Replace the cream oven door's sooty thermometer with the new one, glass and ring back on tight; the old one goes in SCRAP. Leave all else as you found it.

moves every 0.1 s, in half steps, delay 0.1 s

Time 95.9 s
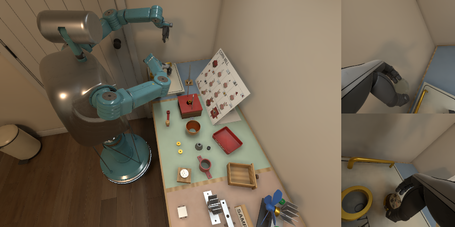C554 R482709489500600500578500562047t515517625i521578626m504581625e482652403 L487650517500600500476500403042t515482624i521425626m505425625e410612506

Rt500495500i500503500
Rt499490500
Rt500496500
hold
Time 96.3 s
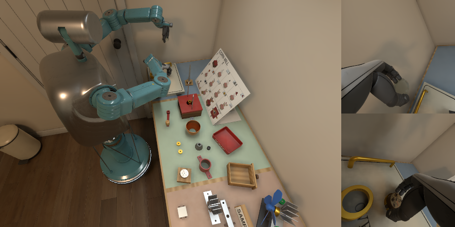C554 R482709489500600500578500562054t515512625i521581626m504581625e482652403 L487650517500600500476500403042t515482624i521425626m505425625e410612506

Rt500504500i500497500m500497500
Rt500506500i500495500m500495500
Ri500495500m500495500
Rt500505500i500495500m500495500
Rt500504500i500495500m500495500
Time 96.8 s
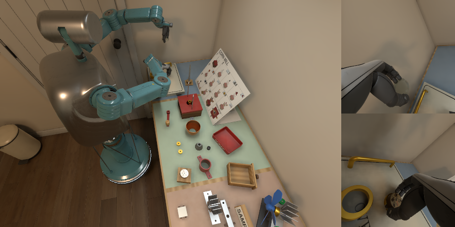C554 R482709489500600500578500562043t515518625i521576626m504575625e482652403 L487650517500600500476500403042t515482624i521425626m505425625e410612506

Rt500504500i500494500m500495500
Rt500504500i500494500m500495500
Rt500499500i500499500m500498500
Rt500506499i500496499m500499499
Rt501513497i500493498m500497498
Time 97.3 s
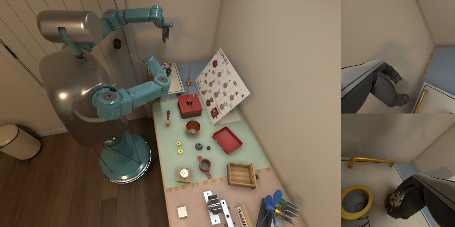C554 R482709489500600500578500562038t515519625i521572626m504571626e482652403 L487650517500600500476500403042t515482624i521425626m505425625e410612506

R500496500t501518496i500490497m500496498
R500474500e507480502
R500450500i499489498m500494499
R503442495500502500500
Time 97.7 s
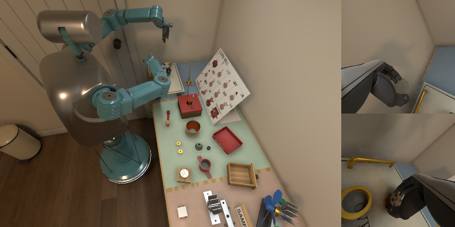C554 R482705489500600500578500562034t515521624i522571625m504571625e484649403 L487649517500600500476500403042t515482624i521425626m505425625e410611506

R509446489500504500500
R524442469499506498500
R539438450501508497500 Lt501489499m500504499
R550432434501510497500e553466443
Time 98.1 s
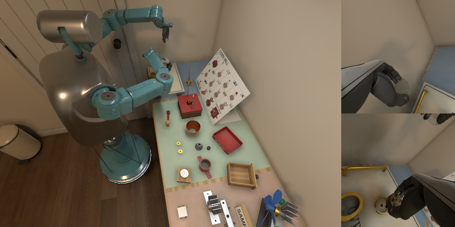C554 R486693485501600501580499560034t515521624i521571626m504571625e490644398 L487650517500600500476500403042t515482624i521425626m505425625e410611506

R557432428501510497500e554464437
R561432426501508497500e550466432
R562434424501508497500e545470429
R564436423501510497500e538468427
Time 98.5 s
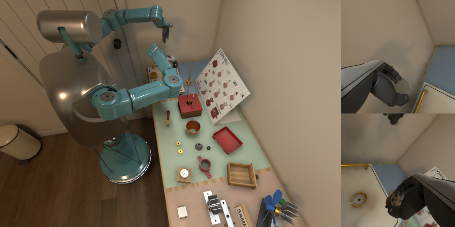C554 R498679470503600503584496554034t515521624i521571626m504571625e501637384 L487650517500600500476500403042t515482625i521426626m504425625e410612506

R566438423501510496500
R566440423501510496500
R568444422501510497500
R569448420501512497500
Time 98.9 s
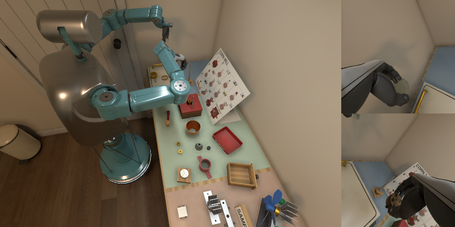C554 R512666454506600504587493548034t515521624i521571626m504571625e507632368 L487650517500600500476500403042t515482625i521426626m504425625e410611506

R570454417501514496500e513476422
R570462417500514494500e509478422
R572470415502514493500e503486424
R572484410503514495500e498496419
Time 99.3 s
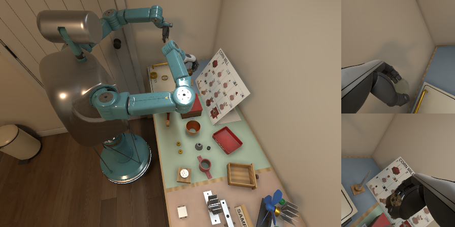C554 R527657437510599504591489540034t515521624i521571626m504571625e509628352 L487650517500600500476500403042t515482625i521426626m504425625e410612506

R571498406502516493500e493502418
R565516406500516494500e489508419
R561532407500516494500e484514423
R555546409502516493500e479518421
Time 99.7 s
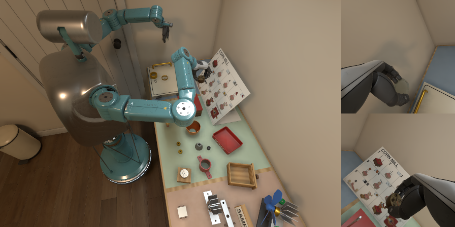C554 R542658418515599504595485529034t515521624i521571626m504571625e507630334 L487650517500600500476500403042t515482625i521426626m504425625e410612506

R547556410502514493500
R543564411501512496500
R539566412501512496500
R537568411501512496500
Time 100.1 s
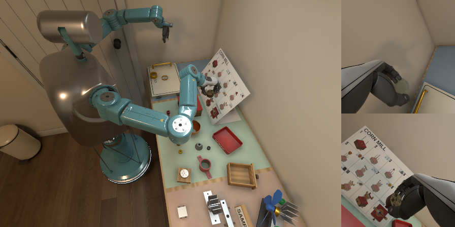C554 R552670399519598504596481519034t515521624i521571626m504571625e502634319 L487650517500600500476500403042t515482625i521426626m504425625e410612506

R535568411501510496500
R537566411501508496500
R536564409501508496500
R538560406501508496500
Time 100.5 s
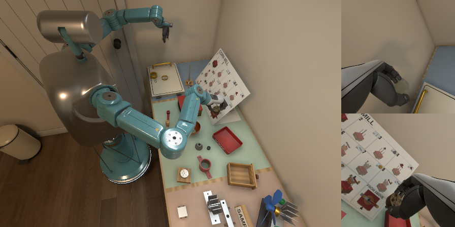C554 R561684380522597503597477513034t515521624i521571626m504571625e495635308 L487650517500600500476500403042t515482625i521426626m504425625e410612506

R540554406499508496500
R541544410499508496500
R539532418
R533518437501504497500
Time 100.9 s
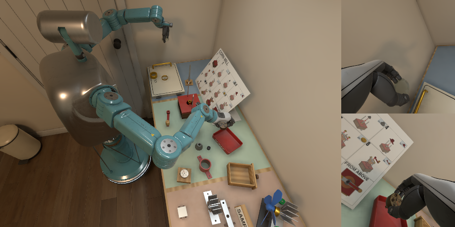C554 R569695361525597502597475507034t515521624i521571626m504571625e490634302 L487650517500600500476500403042t515482625i521426626m504425625e410612506

R522506457
R512500477
hold
hold
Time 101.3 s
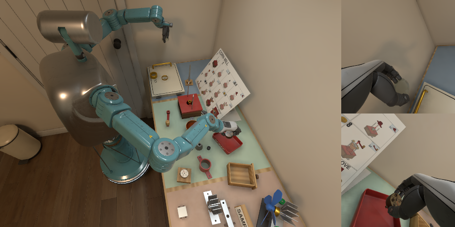C554 R573696353526597502596474506034t515521624i521571626m504571625e489634300 L487650517500600500476500403042t515482625i521426626m504425625e410612506

R501500502
hold
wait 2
R503520503
R506540506
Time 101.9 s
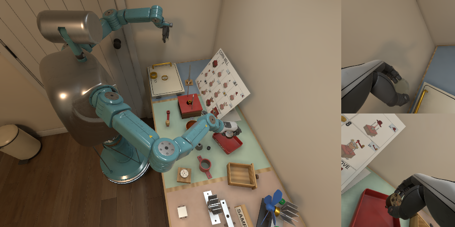C554 R574697354526597502596474506034t515521624i521571626m504571625e490634301 L487649517500600500476500403042t515482625i521426626m504425625e410612506

R506546505e511512515
R503540503e511508513
R500534500
R498532501
